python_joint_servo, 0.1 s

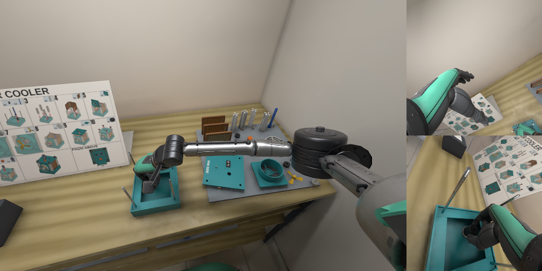R joints 64 26 -87 99 49 -49 23, 426 85 40, 0 1 -100, 53 84 1, 12, tips 15 28 124, 15 66 125, 7 45 63, -10 43 56, -22 41 51. L joints 114 8 -51 52 54 -106 33, 579 69 566, 0 0 -100, -100 0 0, 96, tips 15 12 123, 21 -106 124, 4 -106 125, -13 -107 122, -28 -104 102. Torso joints 309. Base. Head -14 41. Camera 108 -20 548, 69 -18 -70, -23 -97 1
right.servo_j([1.125, 0.446, -1.524, 1.735, 0.857, -0.851, 0.394])
right.gripper.move(0.012)
right.move_thumb(0.015, 0.028, 0.124)
right.move_index(0.015, 0.066, 0.125)
right.move_middle(0.007, 0.045, 0.063)
right.move_ring(-0.010, 0.043, 0.056)
right.move_little(-0.022, 0.041, 0.051)
left.servo_j([1.995, 0.143, -0.898, 0.914, 0.938, -1.850, 0.580])
left.gripper.move(0.096)
left.move_thumb(0.015, 0.012, 0.123)
left.move_index(0.021, -0.106, 0.124)
left.move_middle(0.004, -0.106, 0.125)
left.move_ring(-0.013, -0.107, 0.122)
left.move_little(-0.028, -0.104, 0.102)
torso.move(0.309)
base.move(0.000, 0.000, 0.000)
head.move(-0.237, 0.719)

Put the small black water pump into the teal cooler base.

right.servo_j([1.124, 0.445, -1.525, 1.730, 0.857, -0.848, 0.391])
right.gripper.move(0.014)
right.move_thumb(0.015, 0.027, 0.124)
right.move_index(0.016, 0.068, 0.125)
right.move_ring(-0.010, 0.044, 0.056)
right.move_little(-0.021, 0.041, 0.052)
left.servo_j([1.995, 0.142, -0.899, 0.911, 0.938, -1.849, 0.579])
head.move(-0.235, 0.719)
